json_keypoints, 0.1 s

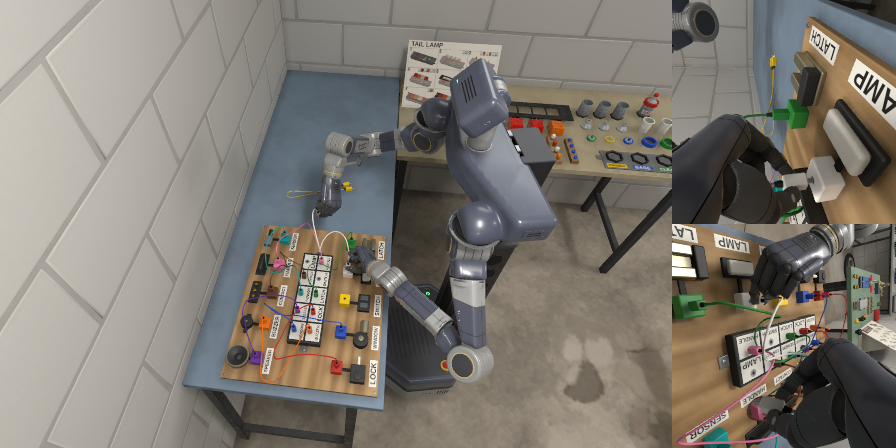R 447 -101 194, 56 -2 -83, -28 94 -21, 2, tips 16 35 124, 16 59 125, 6 45 63, -10 43 56, -22 42 51. L 360 37 68, 69 -24 -68, 25 97 -9, 2, tips 14 -35 124, 16 -59 125, 7 -45 63, -10 -42 56, -22 -41 51. Base. Camera 476 803 1289, -6 -61 -79, -100 9 0
{"right": {"points": [379.9, -98.2, 294.0, 449.9, -111.5, 196.7, 443.7, -90.9, 192.0], "thumb": [15.6, 35.1, 124.2], "index": [15.7, 58.9, 125.3], "middle": [6.5, 45.3, 62.6], "ring": [-10.2, 42.6, 56.0], "little": [-21.8, 41.8, 50.7]}, "left": {"points": [277.7, 66.1, 150.4, 363.0, 48.0, 67.3, 357.7, 27.0, 69.3], "thumb": [14.0, -34.8, 123.7], "index": [16.0, -58.5, 125.2], "middle": [6.7, -44.7, 62.9], "ring": [-10.3, -41.8, 55.9], "little": [-21.9, -41.5, 51.1]}, "base": [0.0, 0.0, 0.000]}

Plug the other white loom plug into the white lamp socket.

{"right": {"points": [380.2, -98.3, 293.9, 449.8, -110.5, 196.4, 444.2, -91.8, 192.1], "thumb": [16.7, 47.2, 120.2], "index": [17.7, 44.9, 120.1], "middle": [6.4, 45.3, 62.4], "ring": [-10.3, 42.9, 55.9], "little": [-21.3, 41.3, 51.1]}, "left": {"points": [278.0, 66.0, 146.7, 362.9, 47.3, 63.4, 358.0, 28.0, 65.1], "thumb": [16.2, -47.3, 119.8], "index": [18.0, -46.2, 121.0], "middle": [6.6, -44.7, 62.8], "ring": [-10.6, -42.1, 55.8], "little": [-21.3, -41.1, 51.6]}, "base": [0.1, 0.1, 0.000]}
